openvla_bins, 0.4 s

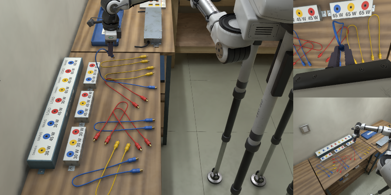R -161 -202 1385, -8 75 65, -12 -66 75, 13. Base. Camera 1804, -1 -73 -69

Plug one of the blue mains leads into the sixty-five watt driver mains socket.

63 153 138 121 70 185 0 128 128 128
